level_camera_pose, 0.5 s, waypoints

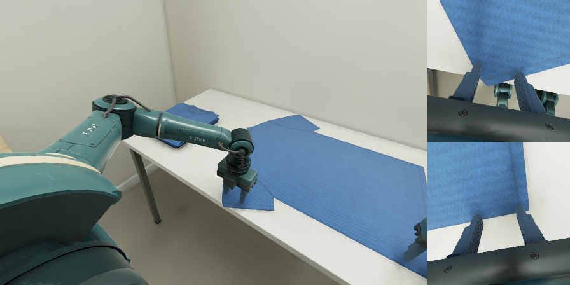R 503 503 184, 0 100 -1, 80 0 -60, 50. L 66 503 384, -1 100 0, 80 1 -60, 50. Base. Head 37 37. Camera 1336, 0 61 80, 100 0 0
R626626296500600499580500440050 L517626346499600500580501440050 B500500500 E500500

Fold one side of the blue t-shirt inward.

R627630296499600499580500440050 L517630345499600501580501440050
